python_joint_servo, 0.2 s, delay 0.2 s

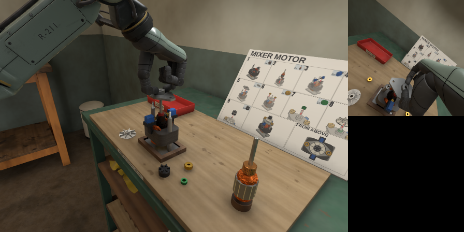R joints -7 17 110 9 -90 -12, 637 116 184, 0 0 -100, 93 36 0, 6, tips 22 37 129, 25 73 131, 8 52 78, -13 50 70. Torso joints 726. Camera 524 -346 350, 27 86 -43, 96 -29 2
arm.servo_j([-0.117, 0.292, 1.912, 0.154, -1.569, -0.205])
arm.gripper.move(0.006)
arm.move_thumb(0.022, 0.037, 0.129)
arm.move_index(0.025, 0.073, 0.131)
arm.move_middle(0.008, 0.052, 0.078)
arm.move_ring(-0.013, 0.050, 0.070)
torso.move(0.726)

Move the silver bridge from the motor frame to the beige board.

arm.servo_j([-0.117, 0.302, 1.917, 0.155, -1.588, -0.203])
arm.gripper.move(0.000)
arm.move_thumb(0.023, 0.047, 0.124)
arm.move_index(0.026, 0.062, 0.126)
arm.move_middle(0.008, 0.054, 0.076)
arm.move_ring(-0.013, 0.052, 0.068)
